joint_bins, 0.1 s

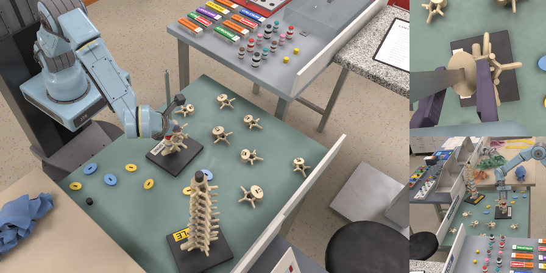R joints 17 37 5 91 19 82 33, 602 0 146, 1 68 -73, 100 -2 0, 34. Torso joints 386. Base. Camera 1070 -514 967, -35 51 -78, 81 59 2

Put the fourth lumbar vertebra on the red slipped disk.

128 129 128 129 129 127 127 167 128 128 128 128
